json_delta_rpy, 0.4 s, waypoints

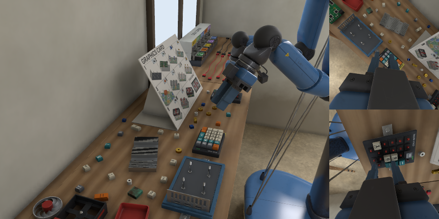R 370 -85 44, 1 1 -100, 100 -9 1, 40. L 407 394 191, 50 27 -82, 48 -88 0, 28. Base. Camera 372 1162 564, 23 -85 -47, -97 -26 0

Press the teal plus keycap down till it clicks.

{"right": {"position": {"x": -0.8, "y": 10.7, "z": 18.7}, "rotation": {"roll": 0.8, "pitch": -1.4, "yaw": 0.9}, "grip": 0.31}, "left": {"position": {"x": 2.8, "y": -0.1, "z": -0.3}, "rotation": {"roll": 0.0, "pitch": 0.2, "yaw": 0.0}}, "base": {"forward": 0.1, "left": 0.2, "turn_left": 0.0}}
